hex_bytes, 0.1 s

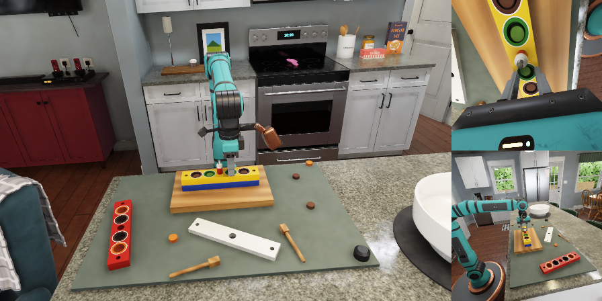R -10 514 811, 0 100 0, -5 0 100, 32. Base. Camera 610, -3 48 88, 100 5 0

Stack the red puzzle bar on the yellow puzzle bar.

81279C7867F68078A4B4D800800800
